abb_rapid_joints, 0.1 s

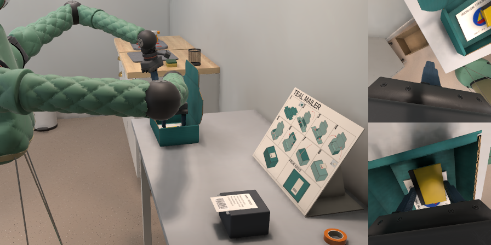R joints 89 23 -99 102 -93 81 -12, 723 61 37, 0 0 -100, -100 -1 0, 69. L joints 117 62 -119 120 89 -74 12, 695 333 162, 17 1 -98, -68 -72 -13, 0. Torso joints 595. Base. Camera 410 -1562 700, 20 91 -36, 98 -22 0
T_ROB_R: MoveAbsJ [89.1,22.8,-98.9,101.6,-93.2,80.9,-11.6], vmax, fine, tool0;
T_ROB_R: g_MoveTo 69.0;
T_ROB_L: MoveAbsJ [117.5,62.1,-119.4,120.1,89.3,-74.1,12.0], vmax, fine, tool0;
T_ROB_L: g_MoveTo 0.0;
Set_torso [594.7];
Set_base [0.0,0.0,0.0];

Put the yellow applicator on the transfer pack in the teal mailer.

T_ROB_R: MoveAbsJ [88.7,22.8,-99.1,101.5,-93.7,80.6,-11.5], vmax, fine, tool0;
T_ROB_R: g_MoveTo 60.2;
